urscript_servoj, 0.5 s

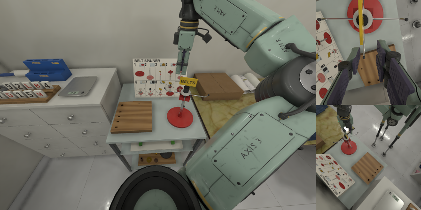R joints 67 122 -72 83 -58 109 135, 686 -135 362, 0 0 -100, -95 31 0, 27. Torso joints 575. Base. Head -3 45. Camera 237 -4 586, 70 -4 -71, -5 -100 0
servoj([1.1634, 2.1290, -1.2540, 1.4528, -1.0182, 1.9024, 2.3634])
rq_move(197)
set_torso([0.575])
set_base([0.000, 0.000, 0.0000])
set_head([-0.0504, 0.7923])

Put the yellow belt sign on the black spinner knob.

servoj([1.0154, 2.1622, -1.2452, 1.5200, -0.9626, 1.8686, 2.5869])
rq_move(106)
set_base([0.000, 0.000, -0.0002])
set_head([-0.0486, 0.7924])
